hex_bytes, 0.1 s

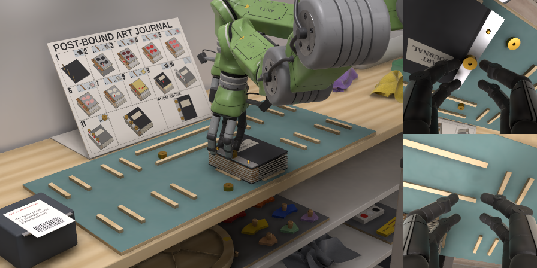R 60 541 1485, 0 100 0, 53 0 85, 32, tips 19 -24 147, 18 24 146, -18 24 146, -18 -24 147. L 43 556 1267, -11 99 5, -39 0 -92, 28, tips 18 22 146, 18 -22 147, -18 -22 146, -18 22 147. Base. Camera 626, -1 38 92, 100 2 0

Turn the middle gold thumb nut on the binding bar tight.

7FC7FE7FD800800800BFD8008008008008008008008008008008008007FD7FE81A800800800DBF8007B380080084D8008008557FD8007B3800800800800
